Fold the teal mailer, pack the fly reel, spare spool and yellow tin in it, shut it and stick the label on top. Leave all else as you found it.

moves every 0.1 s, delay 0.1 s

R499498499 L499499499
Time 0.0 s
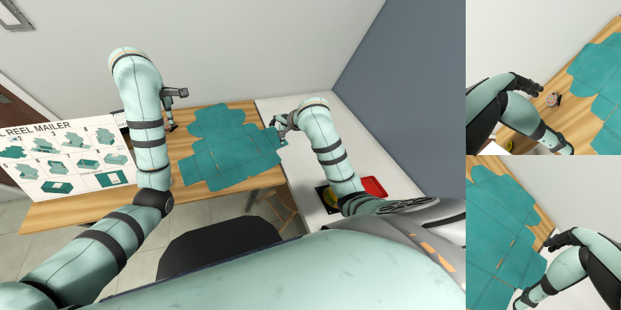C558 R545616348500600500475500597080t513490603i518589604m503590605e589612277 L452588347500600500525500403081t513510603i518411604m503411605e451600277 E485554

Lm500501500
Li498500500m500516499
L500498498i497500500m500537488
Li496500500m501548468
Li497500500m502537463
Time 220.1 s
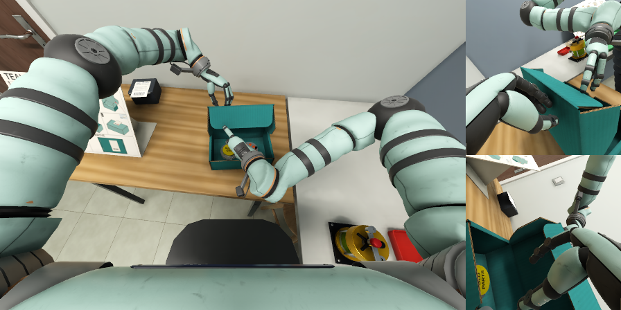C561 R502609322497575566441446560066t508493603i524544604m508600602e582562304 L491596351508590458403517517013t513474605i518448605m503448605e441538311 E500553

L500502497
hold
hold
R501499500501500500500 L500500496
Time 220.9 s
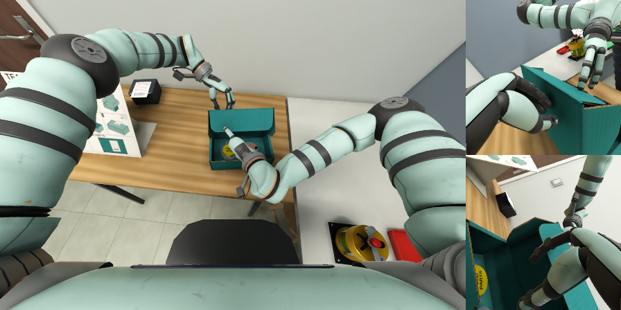C561 R502609322497574567440445558065t508493603i524544604m508598603e583562304 L492598349509591459403517518013t513474605i518449605m503448605e440538311 E500553

R500503493 L500501487503500500500
R500506491 L500502485504500500500
R500508490 L501503484504500500500
R500510488 L501504482504500500500i500498501
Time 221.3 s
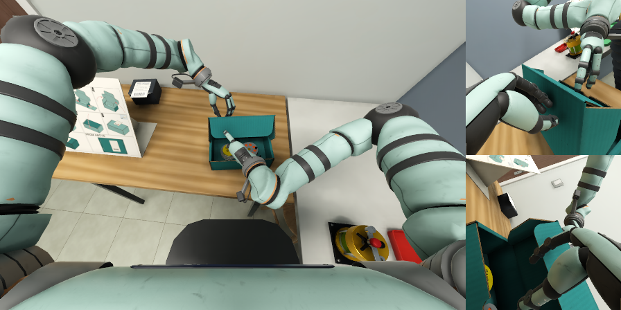C561 R502611319497574567440445558064t508493603i524544604m508597603e583565303 L492599344509593463403516518013t513474605i518449605m503448605e434533310 E500553

R500512488e496512497 L501505482505500500500
R501514489e496511497 L501506483505501501500i500497501
R501515489e497513496 L501507483504501501500i501496501
R500516490e497513496 L501509484504500500500
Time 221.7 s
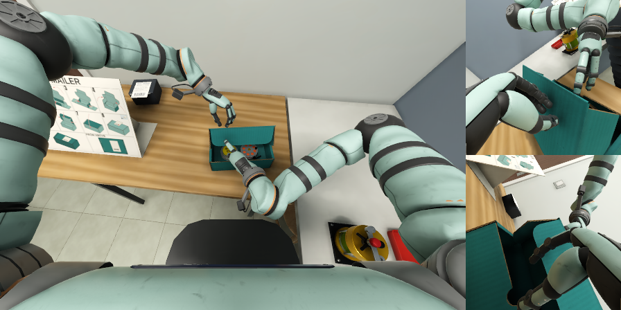C560 R503617314497574567440445558064t508493603i524544604m509597603e582571301 L492603337508595470403514520013t513474605i517449605m503448605e429528309 E500553

R500514493 L500508487504500500500i501496501
R500508496 L500504492
R500502498 L500501496501500500500
hold
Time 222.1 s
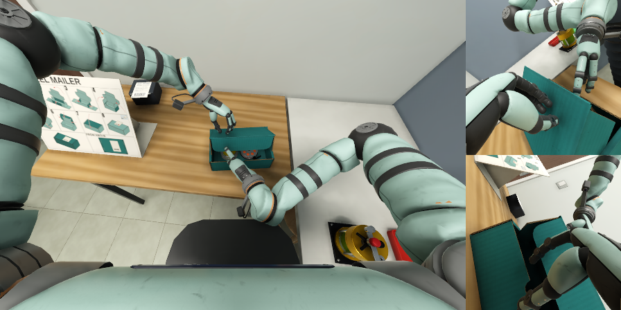C560 R503622312497574567440445558064t508493603i524544604m508596604e581576300 L492606334508596474403513520013t513474605i518448605m503448605e426526308 E500553

hold
R502504498499497500500 L501503493502500500500i500497501
R505509497498494500500 L501508488503499500500
R506511496498492500500 L501510488504500500500
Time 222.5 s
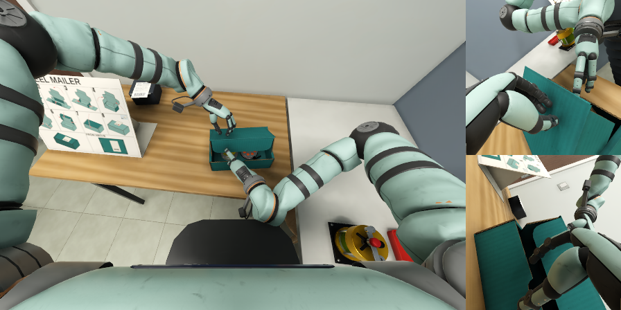C560 R503623311495575566438445557064t508493603i524544604m509596604e581576300 L492607332508597477403513520013t513474605i518448605m503448605e425526307 E500553

R505512496499491500500e501485506 L501510489505500501500
R504513496500491500500e499487505 L501511489504500501500
R504512496500491500500e499489504 L500512490504500500500
R505506496499490500500 L500512491505500500500
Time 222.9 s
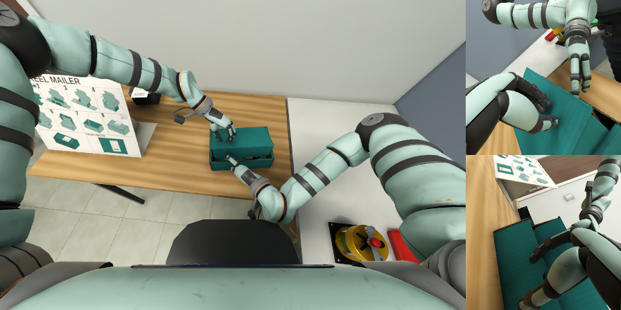C560 R505629309486575565431446548064t508493603i524544604m509595604e582571302 L493612328508598483403511520013t513474605i518448605m503448605e423526307 E500553

R506500494499488499500 L500513491505500500500
R510493493498486499500 L501514492504500501500
R515490494496485499500 L501515493504500501500i501499500
R521488495495486498500t500498500e523461496 L500514494504500500500i500502500
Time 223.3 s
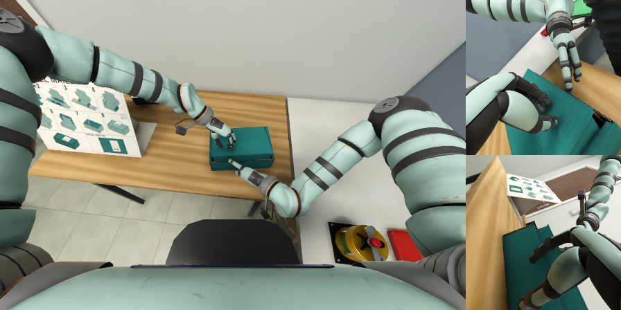C560 R508629307474577559422447535065t508493603i524544604m508597603e584561303 L493618325507599489403509521015t512474605i518445606m503448605e422528307 E500553

R526486497494488497500t499497499e534462488 L500512496504500500500i500503499
R530483500494489496500t499497499e538460481 L500509497
R533482503494491496500e540461474 L500507497t501500499
R533483505495493497500t500498500e541468468 L500505498
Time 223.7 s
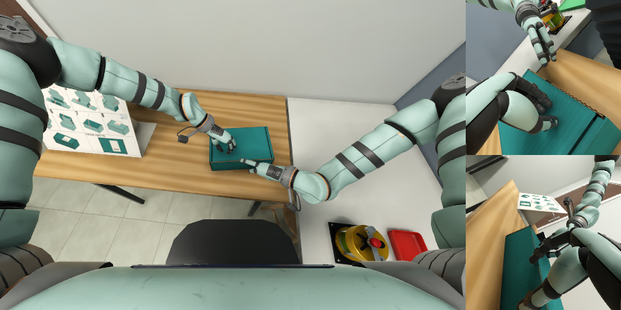C560 R520623306469583547415454524068t507490603i524544604m507598603e597544299 L493623324507600494403508521013t512474605i518448605m503448605e422531308 E500553

R529486505496495497500e535478468 L500504499
R517492503498497498500e521488480
R505497501499499499500e506496494
L499503499t501499501
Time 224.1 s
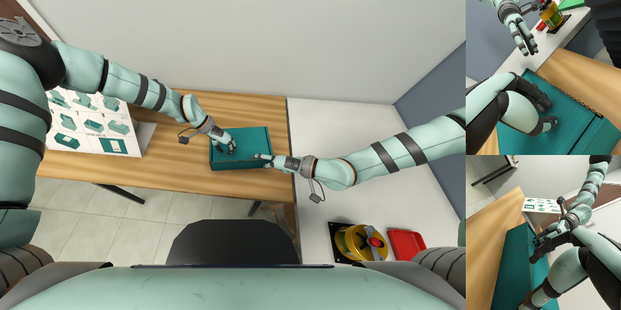C560 R530619308469586541412458521069t508489602i524544604m507598603e611534287 L493624325507600494403508521014t512474604i518448605m503448605e422532309 E500553

hold
hold
hold
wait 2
R499498500 Lt501501501
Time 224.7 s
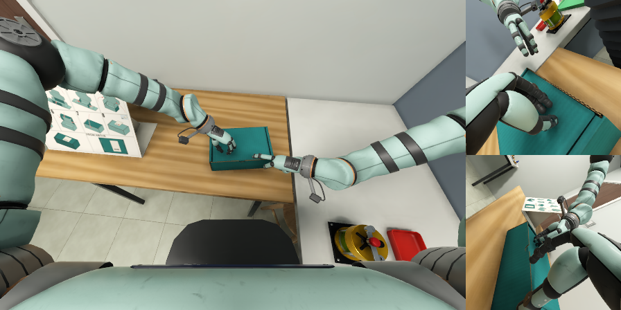C560 R530619308469586541412458521069t508489602i524544604m507598603e611534287 L493624325507600494403508521012t513473604i518448605m503448605e422532309 E500553

R499497499
hold
hold
hold
R504488510505497495500t505511502i497509501m496486502e504490493 L500497498t501507500i500494500m500495500
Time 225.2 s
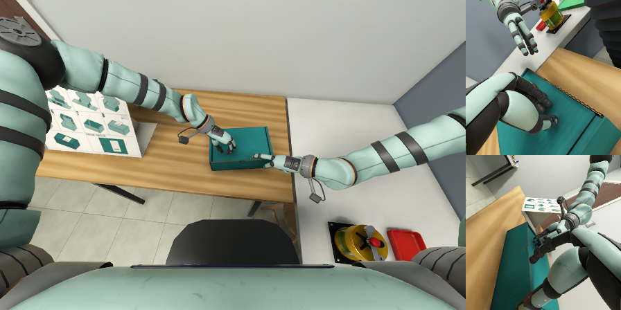C560 R530618308469586541412458521069t508489602i524544604m507598603e611534287 L493624325507600494403508521012t513473605i518448605m503448605e423532309 E500553

R509477522510494488500t505516502i494514501m496481502e507478485 L498489498t501510500i500493500m500494500
R516468528513492483500t504516501m497482501e509471479 L490475498501499497500t500508500m500494500
R521462531514492480500t502512500m499488500e508465476 L479465497503498496500t499503500
R525458530512493479500t501511500m500488500e502461476 L465466495504497494500
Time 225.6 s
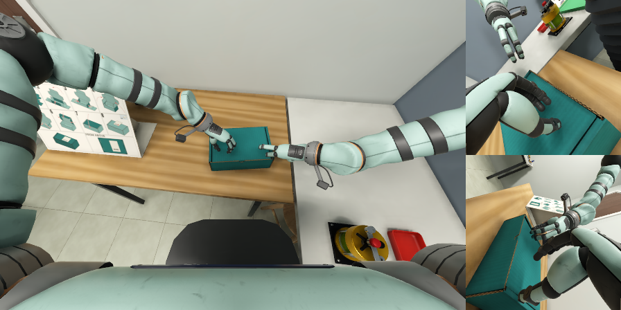C561 R534610315479584549405471509053t512503605i520555605m504581605e614525280 L491619324508599494403509521026t514481605i518442605m503442605e419528306 E500553

R528458525509493480500t500512500m500488500e497458476 L453472493505496492500
R530460518505494483500t500512500m500488500 L447478494505496492500
R531464511501495486500t500509500m500488500e507481470 L446482494505496492500
R530473502496496492500t500503500m500495500e521509469 L446486494505496492500
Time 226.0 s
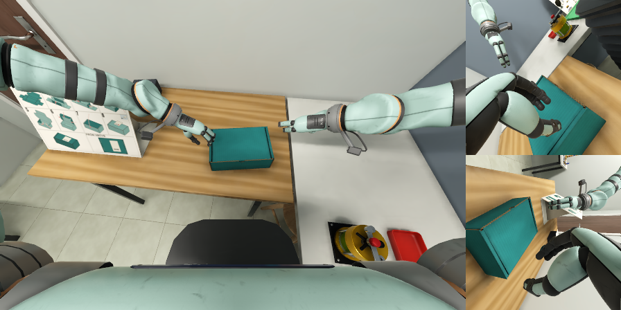C560 R548592327497581559400499496034t513515604i518558605m504567605e615509268 L473606323519598503403518516027t513481605i518441605m503441605e397522294 E500553

R530482495491498497500t500502500m500495500e524524473 L446488494505496492500
R524489489488498504500t500502500i500498500m500499500e520526478 L446490494505496492500
R517493486486498510500t501510498i499493499m500497499e514521484 L447491494505496492500
R511496487485499516500t500501500i499500500m500499500 L453493495505496493500
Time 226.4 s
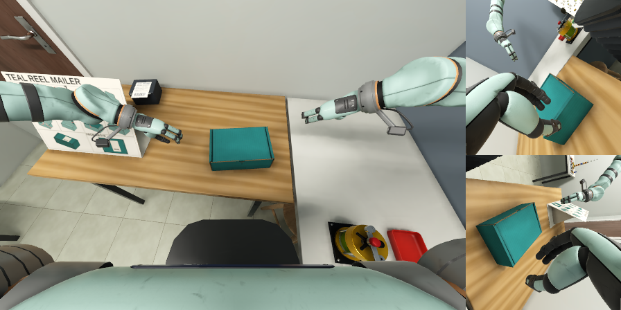C560 R559584326497587549400502490026t513520604i518558605m504560605e624516255 L449601321531594512405530512027t513481605i518441605m503441605e377525273 E500553

R506497490487501522500i500502500m500498500 L463496496504497495500
R504498498490504524500 L479498498
R505499505493508525500
R506500512496512524500 L500499500
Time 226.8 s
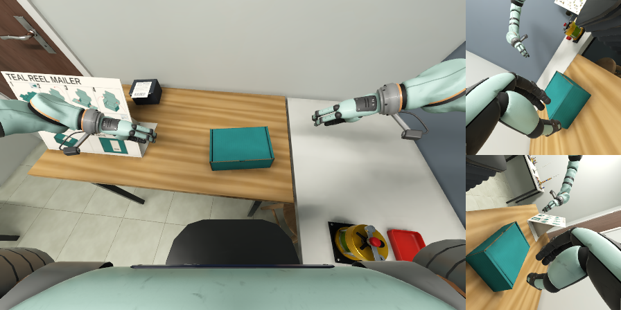C560 R562582322470589533405470494023t513522604i518557605m504559605e628522251 L434599320538590519408537509027t513481605i518441605m503441605e372527262 E500553

R507501518498515522500
R508503523500517520500
R508505527502519518500
R508508530503520515500
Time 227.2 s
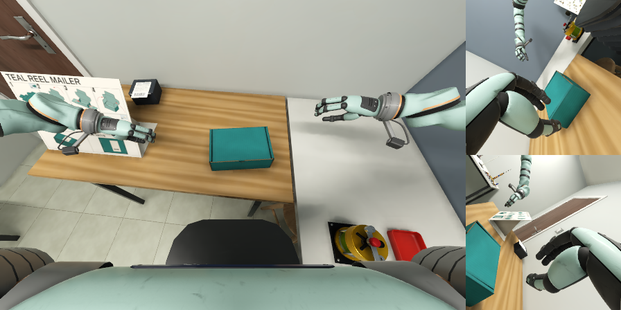C560 R564583330448576539422440514024t513521604i518558605m504558605e628527253 L433599320538591519407536509027t513481605i518441605m503441605e371527261 E500553

R507511531504521512500
R504514532503522511500e497517519
R501516531502522510500e494519524
R496517530501522509500e493522523
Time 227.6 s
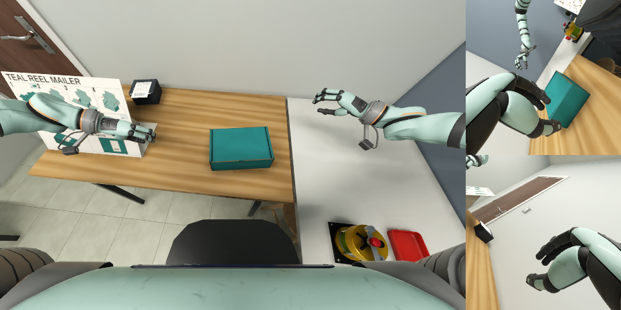C560 R568588344449563558443425533024t513521604i518558605m504558605e628534260 L433599320538591519407536509027t513481605i518441605m503441605e371527262 E500553

R489518528500521509500
R481518525498520510500
R477518522497519509500
R484513514497512505500
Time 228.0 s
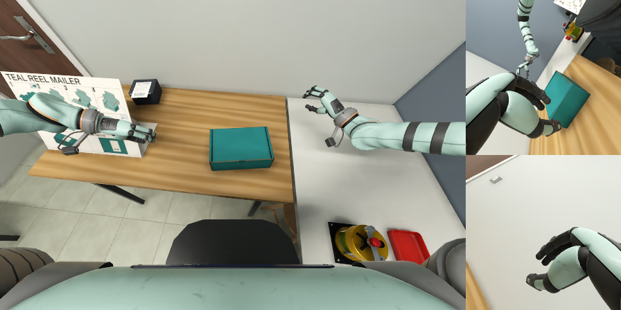C560 R564596358461557572468418547024t513521604i518558605m504558605e624544271 L434599320538591519407536509027t513481605i518441605m503441605e371527261 E500553

R494506506
R498500502
hold
hold
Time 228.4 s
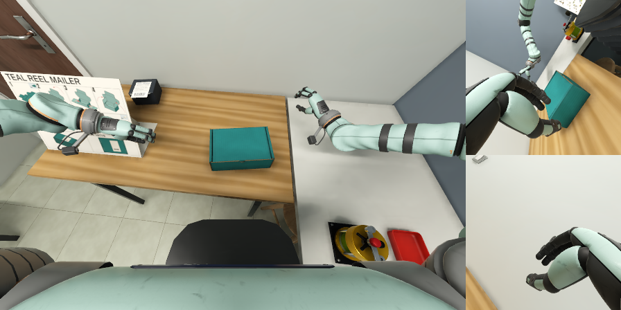C560 R561600363466558574477418553024t513521604i518558605m504558605e621549276 L434599320538591519407537509027t513481605i518441605m503441605e371527261 E500553

hold
R500499499
B502506505
B507516514
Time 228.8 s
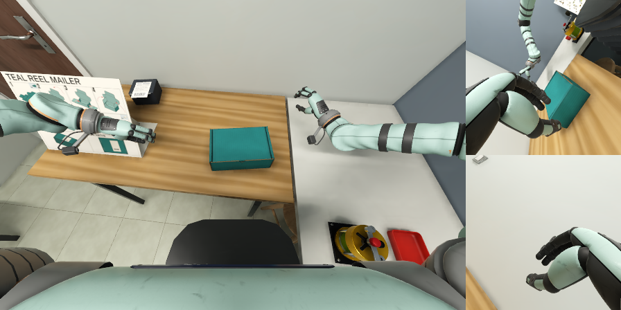C560 R561601363466558574476418553024t513521604i518558605m504558605e621549276 L433599320538591519407536509027t513481605i518441605m503441605e371527261 E500553

L497499500500499499500 B511527524
B514537533
B517545540
B520552546
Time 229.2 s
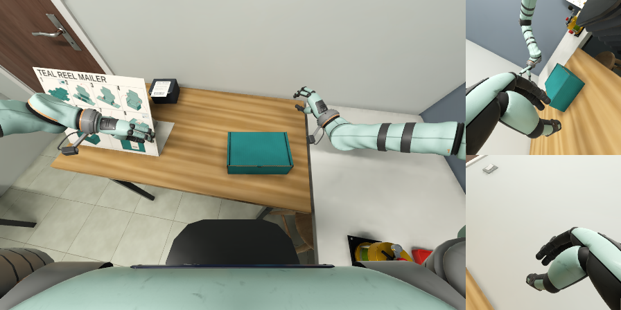C560 R559601363466558574477418553024t513521604i518558605m504558605e622549274 L432599320538591519407537508027t513481605i518441605m503441605e373527262 E500553

B522557550
B522559552
B521559552
B521556550
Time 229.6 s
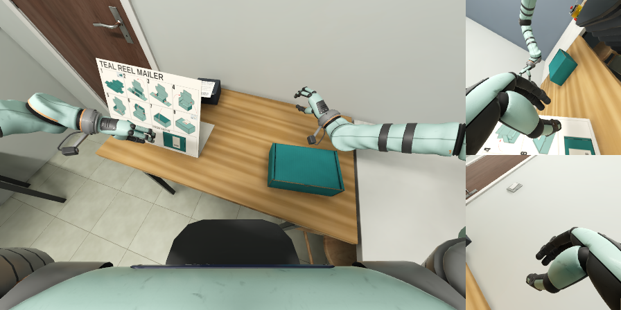C561 R561601362466558574476418553024t513521604i518558605m504558605e625549271 L434599320538591519407537508027t513481605i518441605m503441605e375527261 E500553

L500498497 B520552546
B517546541
B514538533
B511527525
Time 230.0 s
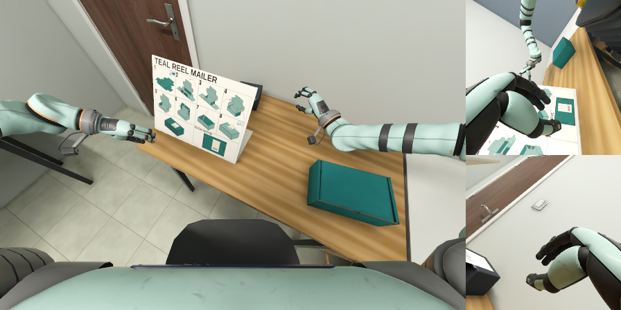C561 R561600362466558574476418553024t513521604i518558605m504558605e625549272 L434599319538590519408537508027t513481605i518441605m503441605e375527261 E500553

B507516515
hold
hold
hold
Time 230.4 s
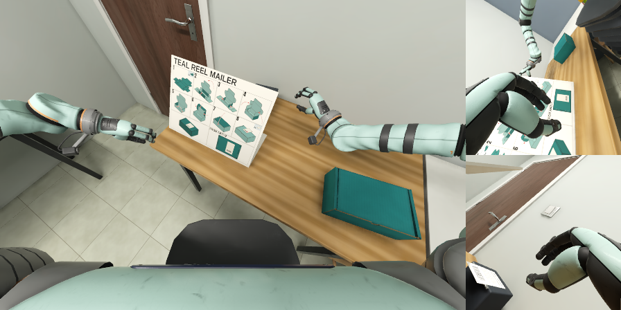C561 R562600362466558574476418553024t513521604i518558605m504558605e622549275 L435599320538590519408537509027t513481605i518441605m503441605e373527260 E500553

hold
hold
hold
hold
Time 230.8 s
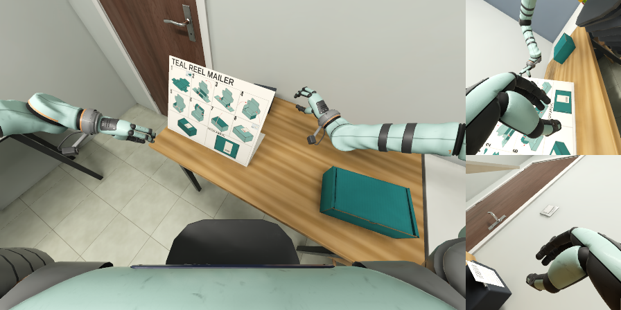C560 R561601363466558574476418553024t513521604i518558605m504558605e621549276 L434599320538590519408537509027t513481605i518441605m503441605e371527261 E500553

hold
hold
hold
R487511506
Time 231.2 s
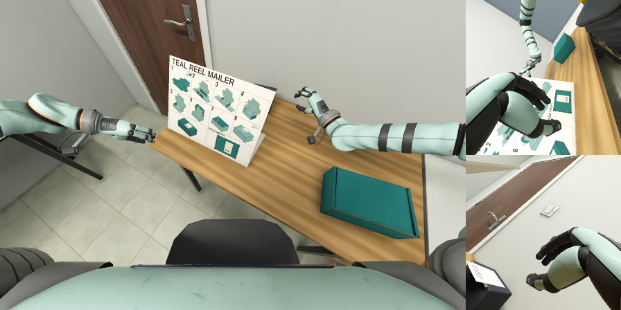C560 R561600363466558574476418553024t513521604i518558605m504558605e621549276 L434599320538590519407537509027t513481605i518441605m503441605e371527261 E500553

R474524514
R467529520
R465530523
R467528522
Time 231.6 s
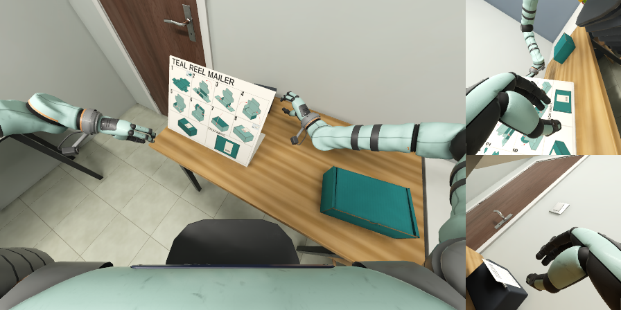C560 R549611370466557574476418552024t513521604i518558605m504558605e614558284 L434599320538591519407537509027t513481605i518441605m503441605e371527261 E500553

R470525520500501500500
R476519517e468520517
R483513513e474513513
R491506507
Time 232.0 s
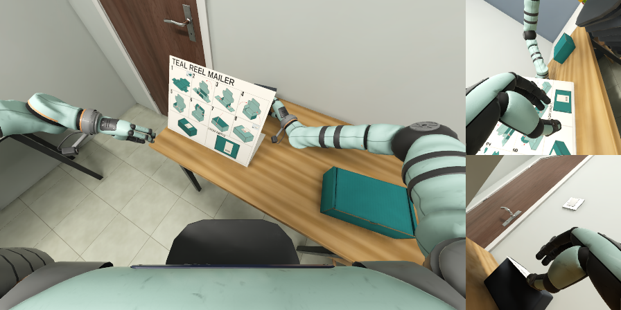C560 R537622379466557575477418552024t513521604i518558605m504558605e600569293 L434599320538590519407537509027t513481605i518441605m503441605e371527261 E500553

hold
hold
hold
hold
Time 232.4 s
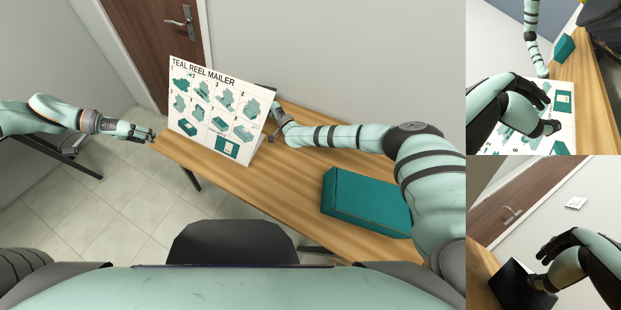C560 R536623380466558575477418553024t513521604i518558605m504558605e596571295 L434599320538590519408537509027t513481605i518441605m503441605e371527261 E500553

hold
R501499499
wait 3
R496507507
R490514516501500500500
R490511519
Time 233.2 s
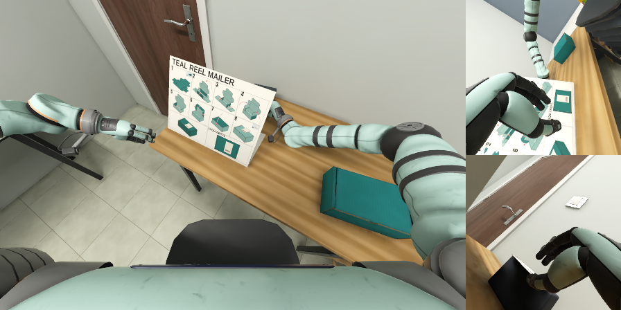C560 R535625382466557575477418552024t513521604i518558605m504558605e594572296 L434599320538590519408537509027t513481605i518441605m503441605e371527261 E500553

R493504516
R496500512
R497498508
hold
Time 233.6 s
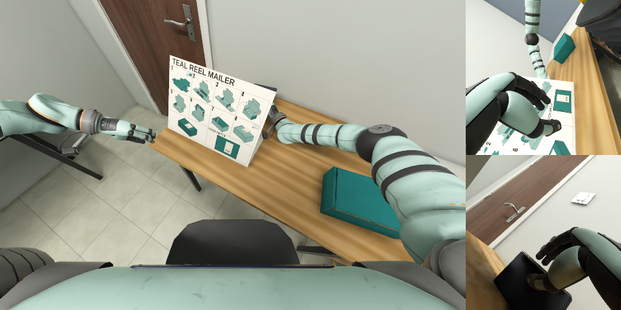C560 R532629389466557575476418552024t513521604i518558605m504558605e585577298 L434599320538590519408537509027t513481605i518441605m503441605e372527261 E500553

hold
hold
R501498500t500505500i500496500m500495500
R501497500
